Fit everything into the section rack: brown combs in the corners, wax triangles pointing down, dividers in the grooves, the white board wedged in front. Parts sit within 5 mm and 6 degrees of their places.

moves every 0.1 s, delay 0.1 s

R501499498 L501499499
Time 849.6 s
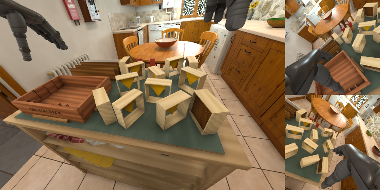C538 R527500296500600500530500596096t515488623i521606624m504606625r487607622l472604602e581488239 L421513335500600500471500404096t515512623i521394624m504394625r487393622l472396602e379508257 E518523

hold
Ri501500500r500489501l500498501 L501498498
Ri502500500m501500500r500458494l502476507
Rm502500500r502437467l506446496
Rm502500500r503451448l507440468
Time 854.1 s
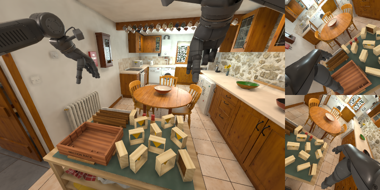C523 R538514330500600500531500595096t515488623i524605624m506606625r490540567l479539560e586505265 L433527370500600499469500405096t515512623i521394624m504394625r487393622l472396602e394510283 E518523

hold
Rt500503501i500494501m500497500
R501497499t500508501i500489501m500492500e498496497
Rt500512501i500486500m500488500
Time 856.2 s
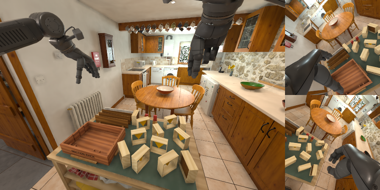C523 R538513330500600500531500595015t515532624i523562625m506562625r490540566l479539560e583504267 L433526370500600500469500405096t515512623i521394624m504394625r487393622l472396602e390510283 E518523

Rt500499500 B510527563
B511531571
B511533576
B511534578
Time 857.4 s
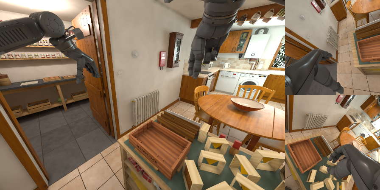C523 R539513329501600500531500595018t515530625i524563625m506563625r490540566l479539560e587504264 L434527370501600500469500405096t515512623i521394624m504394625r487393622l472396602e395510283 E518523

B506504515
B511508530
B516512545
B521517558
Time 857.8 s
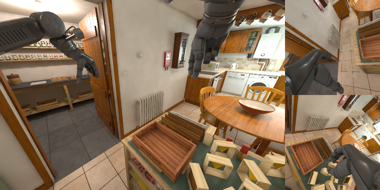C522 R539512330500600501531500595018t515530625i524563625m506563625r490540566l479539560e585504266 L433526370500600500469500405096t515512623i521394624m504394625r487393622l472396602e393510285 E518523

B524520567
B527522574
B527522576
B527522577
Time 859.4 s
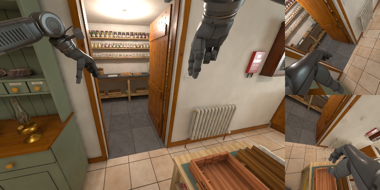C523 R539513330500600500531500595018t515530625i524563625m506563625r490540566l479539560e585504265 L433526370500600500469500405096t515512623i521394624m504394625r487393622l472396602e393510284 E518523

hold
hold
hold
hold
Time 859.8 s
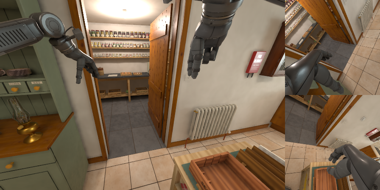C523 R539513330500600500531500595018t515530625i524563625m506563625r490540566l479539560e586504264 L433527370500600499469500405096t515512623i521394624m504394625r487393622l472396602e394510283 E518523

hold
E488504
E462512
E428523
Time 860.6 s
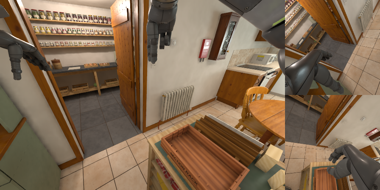C529 R499510338500600500494500600018t515530625i524563625m506563625r490540566l479539560e566501293 L386524337500600500506500400096t515512623i521394624m504394625r487393622l472396602e380507243 E497529

E375541
E403531
E441519
hold
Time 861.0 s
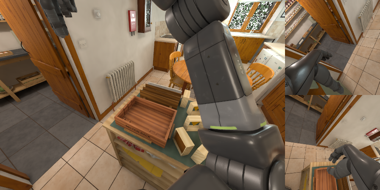C540 R438506321500600500441500580018t515530625i524563625m506563625r490540566l479539560e519497321 L344520259500600500560500420096t515512623i521394624m504394625r487393622l472396602e391503177 E464540

hold
hold
hold
hold
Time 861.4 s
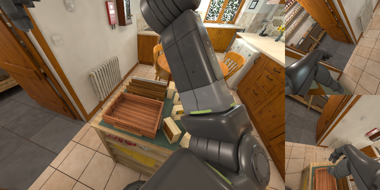C541 R432505318500600500436500576018t515530625i524563625m506563625r490540566l479539560e513496323 L342519249500600500565500424096t515512623i521394624m504394625r487393622l472396602e395503170 E460541

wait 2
R501500500499500501500
R499501499497500502500
R497503498495501503500
R495504496492502505500e502502503
R493506495488502507500e505503505
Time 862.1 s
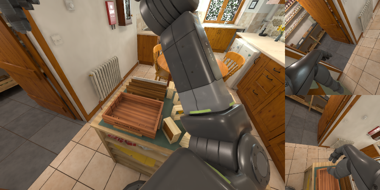C541 R431506317497600495436502577018t515530625i524563625m506563625r490540566l479539560e513497323 L342519249500600500565500424096t515512623i521394624m504394625r487393622l472396602e395503170 E460541

R491507493484503509500e506505507
R489508491480505510500e505508509
R488507489476506511500e506508510
R487505487472507512500e507510512
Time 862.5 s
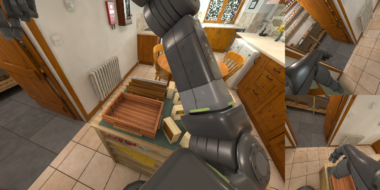C541 R425510312482593469440515579018t515530625i524563625m506563625r490540566l479539560e515500327 L342519249500600500565500424096t515512623i521394624m504394625r487393622l472396602e395503170 E460541

R487503486468509512500e508512513
R487499486463512512500e509513514
R487495488458514511500e511514515
R488490491454516510500e512515515
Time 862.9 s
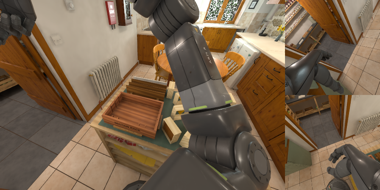C541 R419509305464569437446539574018t515530625i524563625m506563625r490540566l479539560e518504331 L342519249500600500565500424096t515512623i521394624m504394625r487393622l472396602e395503170 E460541

R489486496449517508500e513517515
R491483502445519506500e514518515
R492479511441520503500e515519515
R493478522436521500500e516520515
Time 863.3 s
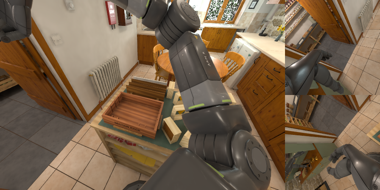C541 R412500304438502421457583536018t515530625i524563625m506563625r490540566l479539560e525512339 L342519249500600500565500424096t515512623i521394624m504394625r487393622l472396602e395503170 E460541

R495479534433521498500e517521514
R497483546429522497500e519523514
R500490557426521495500e520524513
R504500567423520494500e520522511
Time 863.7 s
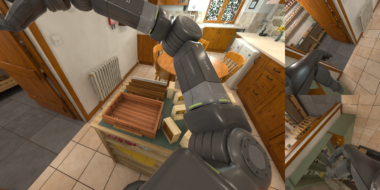C541 R409492320421452462461587471018t515530625i524563625m506563625r490540566l479539560e530518343 L342519249500600500565500424096t515512623i521394624m504394625r487393622l472396602e395503170 E460541

R508512576422520494500
R512525581420520495500
R517538582420520497500
R523552581419521499500
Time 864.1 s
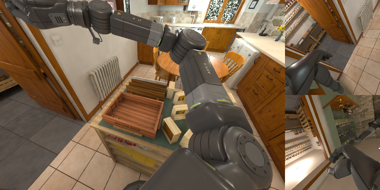C541 R412501358418468548447511416018t515530625i524563625m506563625r490540566l479539560e540529347 L342519249500600500565500424096t515512623i521394624m504394625r487393622l472396602e395503170 E460541

R529563581420524501500
R536570577424527503500e521521503
R543574571430530505500e519519502
R549577561435533506500e518518501
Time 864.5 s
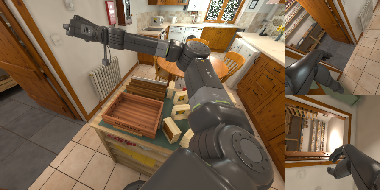C541 R424528387438529573427445460018t515530625i524563625m506563625r490540566l479539560e547536349 L342519249500600500565500424096t515512623i521394624m504394625r487393622l472396602e395503170 E460541

R554580549439536507500e517516500
R558581537443537507500e517515499
R560577528449538506500e517513498
R560565523458538503500
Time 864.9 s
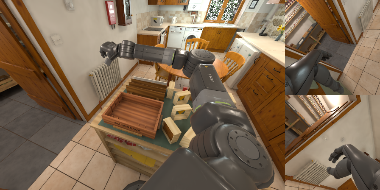C541 R446563405465580549435441548018t515530625i524563625m506563625r490540566l479539560e554543349 L342519249500600500565500424096t515512623i521394624m504394625r487393622l472396602e394503170 E460541

R559552521468537500500
R558540521476536498500
R555531519482533497500
R552525514485530496500
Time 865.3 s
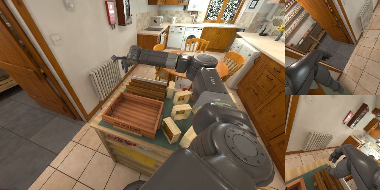C541 R473586414484596522478475594018t515530625i524563625m506563625r490540566l479539560e559548348 L342519249500600500565500424096t515512623i521394624m504394625r487393622l472396602e394503170 E460541

R548521509487527495500
R544518505488525496500e502506501
R539516502490522496500e501507499
R534513500492519496500e501506500
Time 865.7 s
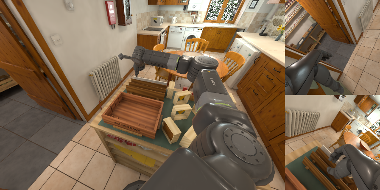C541 R491594416494599508511492599018t515530625i524563625m506563625r490540566l479539560e561550348 L342519249500600500565500424096t515512623i521394624m504394625r487393622l472396602e394503170 E460541

R527509498494516496500
R522508498495513497500
R516504497496509498500
R511502498497506499500
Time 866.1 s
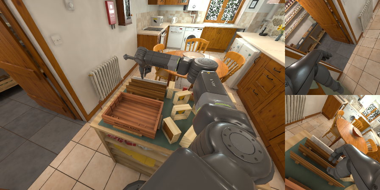C541 R501598415500600501530499596018t515530625i524563625m506563625r490540566l479539560e561551348 L342519249500600500565500424096t515512623i521394624m504394625r487393622l472396602e394503170 E460541

R506501498
R502500499
hold
hold
hold
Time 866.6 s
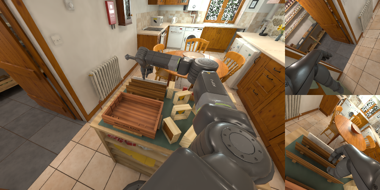C541 R502598415500600500532500595018t515530625i524563625m506563625r490540566l479539560e561551348 L342519249500600500565500424096t515512623i521394624m504394625r487393622l472396602e394503170 E460541

hold
R499499499
R499499498
hold
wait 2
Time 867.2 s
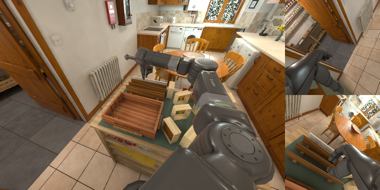C541 R502598415500600500532500595018t515530625i524563625m506563625r490540566l479539560e561551348 L342519249500600500565500424096t515512623i521394624m504394625r487393622l472396602e394503170 E460541

R501510500
R501521500500501500500
R501530500
R500530500
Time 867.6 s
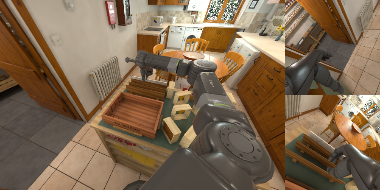C541 R502604415500600500533500595018t515530625i524563625m506563625r490540566l479539560e561553348 L342519249500600500565500424096t515512623i521394624m504394625r487393622l472396602e394503170 E460541

R501533499
R500533499500500500500
R501531499
R501527499
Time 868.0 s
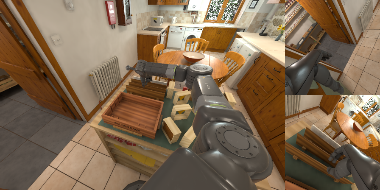C541 R502619415500600500533500595018t515530625i524563625m506563625r490540566l479539560e559559348 L342519249500600500565500424096t515512623i521394624m504394625r487393622l472396602e394503170 E460541

R501523499
R500519499
R500515499
R500512499
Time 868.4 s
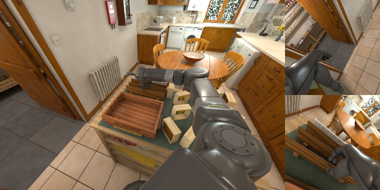C541 R502627415500600500533500595018t515530625i524563625m506563625r490540566l479539560e559561348 L342519249500600500565500424096t515512623i521394624m504394625r487393622l472396602e394503170 E460541

R501507499
hold
hold
hold
Rt500503500i500498500m500498500
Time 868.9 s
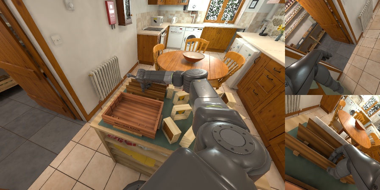C541 R502630415500600500533500595018t515530625i524563625m506563625r490540566l479539560e558563348 L342519249500600500565500424096t515512623i521394624m504394625r487393622l472396602e394503170 E460541

Rt500506500i500496500m500496500
Rm500496500
Rt500505500i500496500m500495500
Rt500505500i500496500m500495500
Rt500505500i500496500m500495500
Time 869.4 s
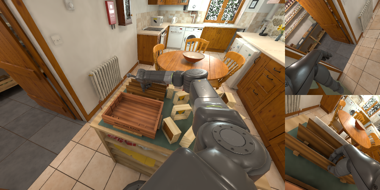C541 R502630415500600500533500595007t515536625i524558625m506559625r490540566l479539560e558563348 L342519249500600500565500424096t515512623i521394624m504394625r487393622l472396602e394503170 E460541

Rt500505500i500496500m500495500
Rt500501500i500496500m501500500
Rt500503499i500498500m500499499
Rt500508497i499499499m500497498l500500499
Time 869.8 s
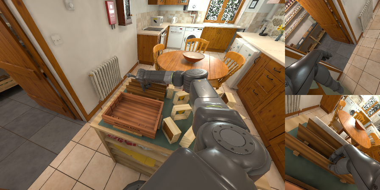C541 R502630415500600500533500595001t515539625i524554626m507555626r490540566l479539560e558563348 L342519249500600500565500424096t515512623i521394624m504394625r487393622l472396602e394503170 E460541

Rt501511496i499498498m499496498r500500497l501500497
Rt501509497
Ri499496499r500500497l501500497
Rr500500497l500500497
